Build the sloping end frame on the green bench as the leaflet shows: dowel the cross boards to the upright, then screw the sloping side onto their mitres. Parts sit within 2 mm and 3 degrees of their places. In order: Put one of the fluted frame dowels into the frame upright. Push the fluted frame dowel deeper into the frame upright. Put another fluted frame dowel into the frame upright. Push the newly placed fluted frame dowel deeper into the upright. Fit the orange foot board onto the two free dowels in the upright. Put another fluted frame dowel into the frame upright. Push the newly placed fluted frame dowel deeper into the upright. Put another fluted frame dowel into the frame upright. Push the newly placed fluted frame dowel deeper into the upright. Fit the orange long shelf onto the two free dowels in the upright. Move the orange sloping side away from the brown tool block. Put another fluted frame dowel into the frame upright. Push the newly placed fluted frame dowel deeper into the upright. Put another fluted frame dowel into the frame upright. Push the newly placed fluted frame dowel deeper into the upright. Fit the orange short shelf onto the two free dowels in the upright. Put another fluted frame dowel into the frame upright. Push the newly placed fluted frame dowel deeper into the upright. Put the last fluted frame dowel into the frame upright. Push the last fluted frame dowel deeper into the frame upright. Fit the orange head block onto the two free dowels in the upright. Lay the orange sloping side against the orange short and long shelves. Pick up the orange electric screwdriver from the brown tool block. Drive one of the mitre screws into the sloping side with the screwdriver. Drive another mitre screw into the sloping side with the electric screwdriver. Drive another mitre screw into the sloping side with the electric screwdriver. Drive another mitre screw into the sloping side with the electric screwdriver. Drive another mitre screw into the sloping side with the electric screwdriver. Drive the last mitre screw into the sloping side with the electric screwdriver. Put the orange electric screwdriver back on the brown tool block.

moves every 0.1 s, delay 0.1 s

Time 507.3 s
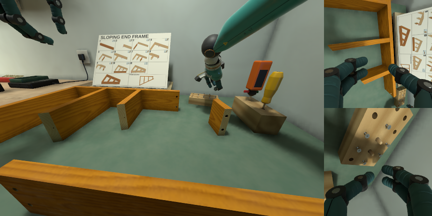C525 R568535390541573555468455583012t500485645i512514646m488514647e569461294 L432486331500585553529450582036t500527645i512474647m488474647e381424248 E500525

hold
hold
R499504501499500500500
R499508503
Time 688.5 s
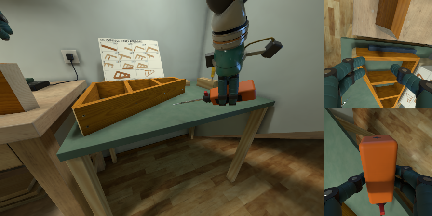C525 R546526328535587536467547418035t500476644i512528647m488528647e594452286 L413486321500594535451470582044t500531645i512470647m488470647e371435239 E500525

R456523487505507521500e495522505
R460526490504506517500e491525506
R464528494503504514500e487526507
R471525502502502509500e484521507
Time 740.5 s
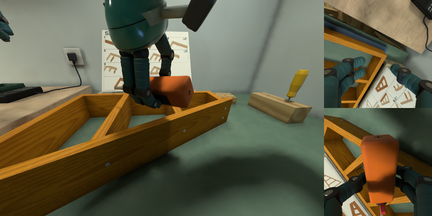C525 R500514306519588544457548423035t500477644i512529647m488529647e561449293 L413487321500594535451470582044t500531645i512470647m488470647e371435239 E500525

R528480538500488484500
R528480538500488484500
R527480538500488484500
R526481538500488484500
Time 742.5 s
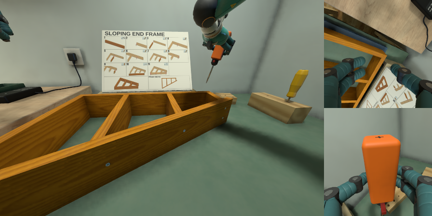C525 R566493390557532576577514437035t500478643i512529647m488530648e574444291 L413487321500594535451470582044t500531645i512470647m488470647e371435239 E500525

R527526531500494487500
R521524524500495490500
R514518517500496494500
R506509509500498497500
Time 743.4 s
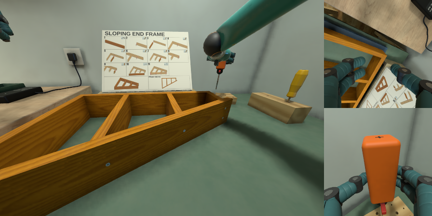C525 R577504404554522581583498445035t500478643i512529647m488530648e571460294 L413487321500594535451470582044t500531645i512470647m488470647e371435239 E500525

R500504500501500501500
R501507499
R501508499501499501500
R501506500
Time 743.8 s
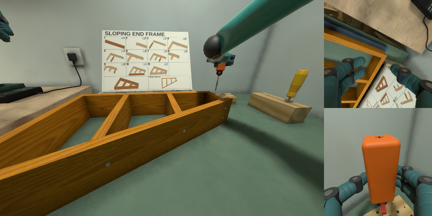C525 R577506404554522581583499445035t500478643i512529647m488530648e571461294 L413487321500594535451470582044t500531645i512470647m488470647e371435239 E500525

hold
hold
hold
hold
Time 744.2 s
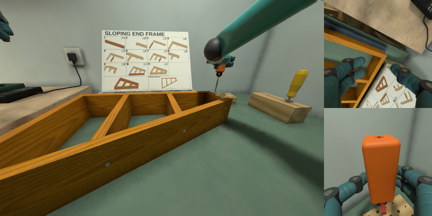C525 R577508404553522582584500445035t500478643i512529647m488530648e572462294 L413487321500594535451470582044t500531645i512470647m488470647e371435239 E500525

R499501500
R499502500500501500500
R499504499
R500503499
R500503500
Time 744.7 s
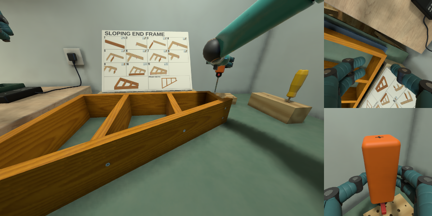C525 R577509404554522581583500445035t500478643i512529647m488530648e571463294 L413487321500594535451470582044t500531645i512470647m488470647e371435239 E500525

R500503500
R500503500
R500503500
R499503500499500500500
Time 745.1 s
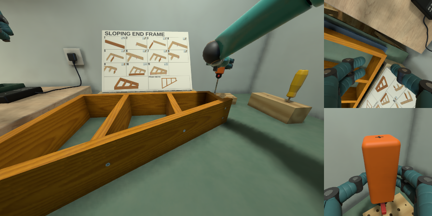C525 R577510404554521581583500444035t500478643i512529647m488530648e570464294 L413487321500594535451470582044t500531645i512470647m488470647e371435239 E500525

R498504499
R499505499
R500505500
hold
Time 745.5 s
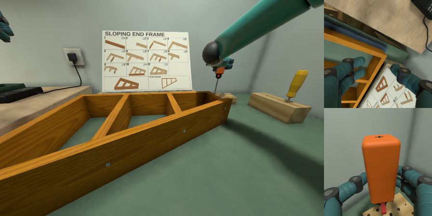C525 R577511404554522581583499444035t500478643i512529647m488530648e570464294 L413487321500594535451470582044t500531645i512470647m488470647e371435239 E500525

hold
hold
hold
hold
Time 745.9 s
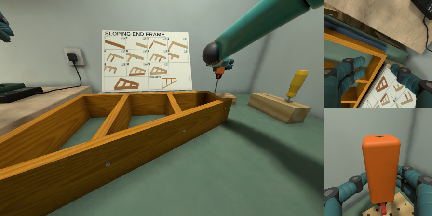C525 R577511404554522581583499444035t500478643i512529648m488530648e570465295 L413487321500594535451470582044t500531645i512470647m488470647e371435239 E500525

hold
R500500500
R500497500
R500494500
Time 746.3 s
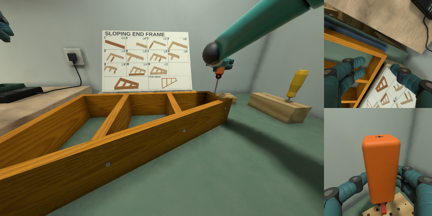C525 R577511404554522581583499444035t500478643i512530648m488530648e570464294 L413487321500594535451470582044t500531645i512470647m488470647e371435239 E500525

R500489500
R500484500
R500482499
R500480499
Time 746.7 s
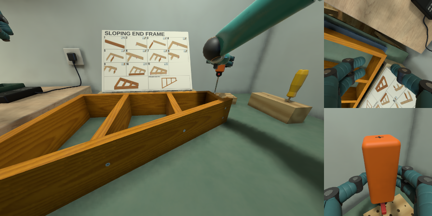C525 R577507404554522581583499445035t500478643i512529648m488530648e571462294 L413486321500594535451470582044t500531645i512470647m488470647e371435239 E500525

R500480500
R500483500
R500487500
R500493499
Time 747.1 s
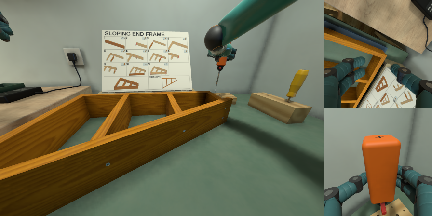C525 R577499404554522581583499444035t500478643i512530648m488530648e573456293 L413486321500594535451470582044t500531645i512470647m488470647e371435239 E500525

hold
R500499500
hold
R499498498
R500489487
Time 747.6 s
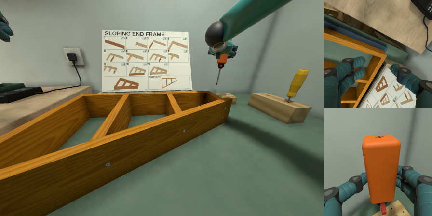C525 R577497404554522581583499444035t500478643i512530648m488530648e573455293 L413487321500594535451470582044t500531645i512470647m488470647e371435239 E500525

R502479476e519469490
R504474471e522465487
R504477472e520471487
R502487482
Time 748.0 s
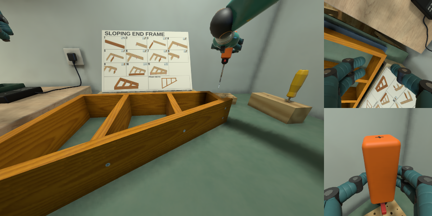C525 R578490396554522581583500445035t500478643i512529648m488530648e580445290 L413486321500594535451470582044t500531645i512470647m488470647e371435239 E500525

R501494494
hold
hold
hold
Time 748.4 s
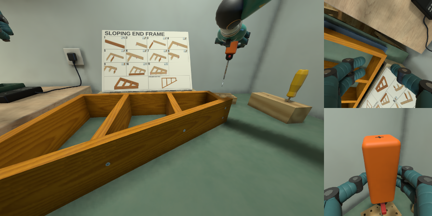C525 R578487391554522581583499445035t500478643i512529648m488530648e583441287 L413486321500594535451470582044t500531645i512470647m488470647e371435239 E500525

R500498499 B495502498
B487505494
B477509490
B468512486
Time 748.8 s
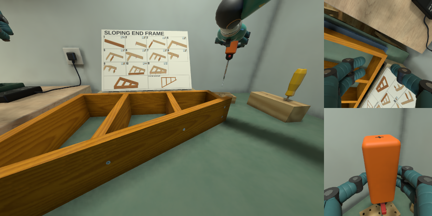C525 R578487391554522581583499444035t500478643i512529648m488530648e583440287 L413487321500594534451470582044t500531645i512470647m488470647e371435238 E500525

B459516483
B453519480
B447521477
B442522474
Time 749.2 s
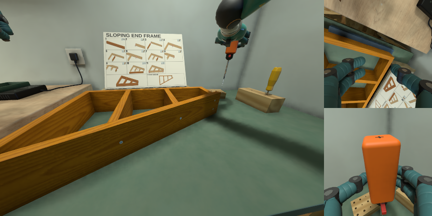C525 R578487391554522581583499444035t500478643i512529648m488530648e583440287 L413486321500594534451470582044t500531645i512470647m488470647e371435239 E500525

B439524473
B437525472
B436526472
B437526472
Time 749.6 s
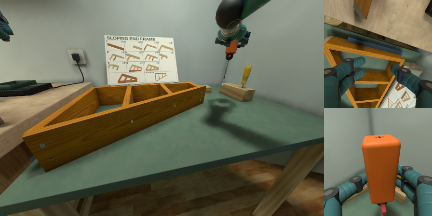C525 R578487391554522581583499444035t500478643i512529648m488530648e583440287 L413486321500594535451470582044t500531645i512470647m488470647e371435239 E500525

B440524474
Rt500534480i500470490 B443522475
B448521477
B454518480
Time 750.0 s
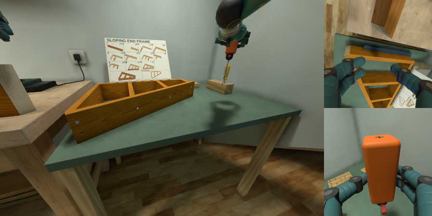C525 R578486391554522581583499445035t500478643i512530648m488530648e583440288 L413486321500594535451470582044t500531645i512470647m488470647e371435239 E500525

B461515483
B469512486
B478509490
B488505495
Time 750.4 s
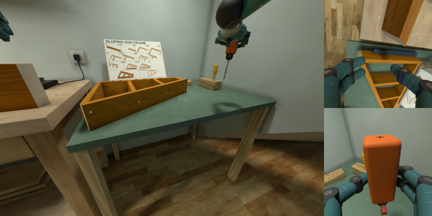C525 R578486391554522581583499445035t500478642i512530648m488530648e583441288 L413486321500594535451470581044t500531645i512470647m488470647e371435239 E500525

hold
hold
hold
hold
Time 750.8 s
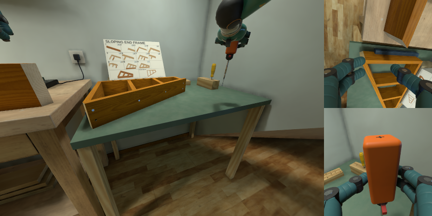C525 R578487391554522581583499444035t500478642i512530648m488530648e583440287 L413486321500594535451470582044t500531645i512470647m488470647e371435239 E500525

hold
hold
hold
hold
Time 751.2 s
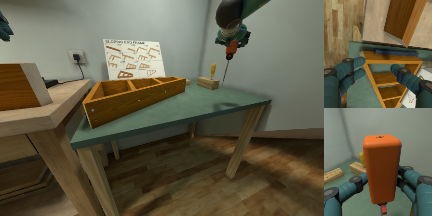C525 R578486391554522581583499444035t500478642i512530648m488530648e583440287 L413486321500594535451470582044t500531645i512470647m488470647e371435239 E500525

hold
hold
R494501490499501503500
R488504479499503507500
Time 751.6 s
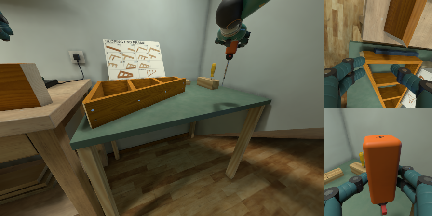C525 R578487391554522581583500444035t500478642i512530648m488530648e583440287 L413486321500594535451470582044t500531645i512470647m488470647e371435239 E500525

R481507468498504511500
R477510460497505515500
R475510455497506516500
R474511454497507516500e503491495
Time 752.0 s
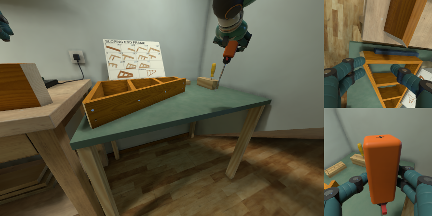C525 R570491376554535577578513439035t500478642i512530648m488530648e586437285 L413486321500594535451470582044t500531645i512470647m488470647e371435239 E500525

R475511455496507516500e504492495
R474511455496506516500e504494496
R475511455497506516500e504497497
R475510455497506516500e503497497
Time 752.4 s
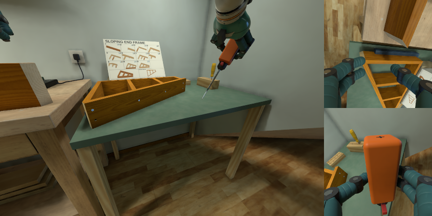C525 R559496356551551570568527431035t500479642i512530648m488531648e588434283 L413486321500594535451470582044t500531645i512470647m488470647e371435239 E500525

R475511455496507517500e502498498
R474513454496507517500e501501500
R474513455496507516500e500501501
R474512457497507516500t500532481i500468489m500467488e497502502
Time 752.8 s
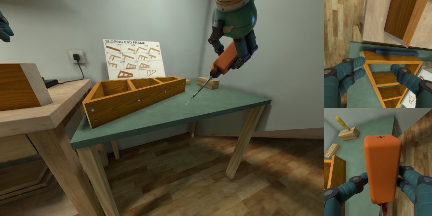C525 R548501337543565563553538424035t500479642i512530648m488531648e589433282 L413487321500594535451470582044t500531645i512470647m488470647e371435239 E500525

R471515461497510517500e492505506
R468519466496513519500e487509509
R464524472495516519500
R462525477496518519500
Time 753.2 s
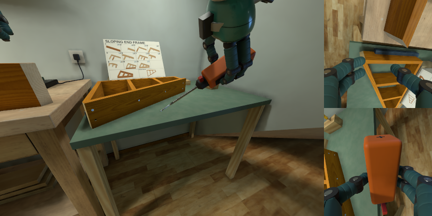C525 R535509321533578553528545416035t500479642i512530648m488531648e586436285 L413486321500594535451470582044t500531645i512470647m488470647e371435239 E500525

R461527478496519520500
R462526479496519520500
R462526479496519520500
R462527479496519520500e483523509
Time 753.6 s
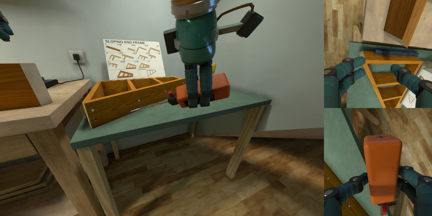C525 R518520311522589540490543410035t500479642i512530648m488531648e577445290 L413486321500594535451470582044t500531645i512470647m488470647e371435239 E500525

R463527479496519519500
R463528479497518518500
R464530479497517517500
R466532480497515516500
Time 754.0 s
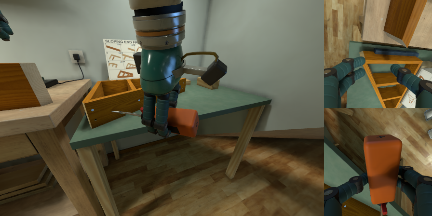C525 R501533302507595531455531416035t500479642i512530648m488531648e570456294 L413486321500594535451470582044t500531645i512470647m488470647e371435239 E500525

R468531485498512513500
R471529491498509510500
R474524499499506507500
R479519507e484514499
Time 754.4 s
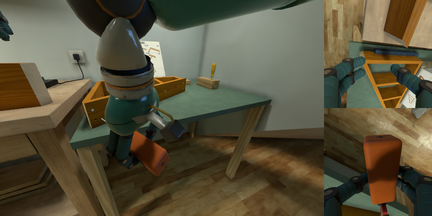C525 R488546296496596528437519424035t500479642i512530648m488531648e562470295 L413486321500594535451470582044t500531645i512470647m488470647e371435239 E500525

R485513510e487507499
R490508508500500501500e492504499
R495503504
hold
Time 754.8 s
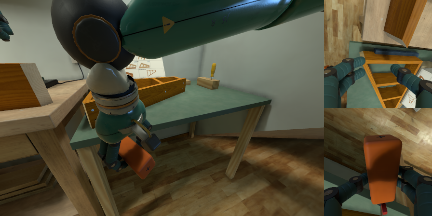C525 R482552300494596528436518425035t500479642i512530648m488531648e556475295 L413486321500594535451470582044t500531645i512470647m488470647e371435239 E500525

R500499500
hold
R499499501
R496498504
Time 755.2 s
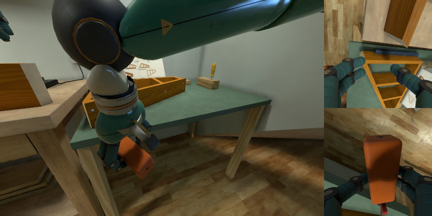C525 R482552300494596528436518425035t500479642i512530648m488531648e556475295 L413486321500594535451470582044t500531645i512470647m488470647e371435239 E500525

R493498506500499499500
R492498507
R493499506
R494499505
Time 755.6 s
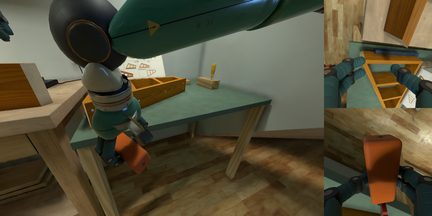C525 R479552303495596528437518425035t500479642i512530648m488531648e554475295 L413486321500594535451470582044t500531645i512470647m488470647e371435239 E500525

R494499505
R494498505
R495499504
R497499502
